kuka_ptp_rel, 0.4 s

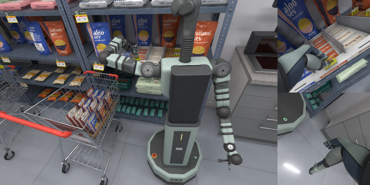R joints -16 13 8 44 16 84 27, -214 -355 482, -19 -13 -97, 94 -30 -14, 81, tips 13 -10 103, 18 89 104, 3 90 105, -11 90 102. L joints 149 77 41 108 53 -14 -56, 479 333 980, -4 -32 -95, -99 14 -1, 0, tips 11 -33 105, 19 -44 105, 5 -44 105, -9 -37 46. Torso joints 673. Base. Camera -725 169 1631, 74 11 -67, 8 -99 -8

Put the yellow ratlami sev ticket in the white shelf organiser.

L: PTP_REL {A1 -0.45, A2 0.44, A3 -0.37, A4 -0.42, A5 -0.42, A6 -0.31, A7 -0.55}
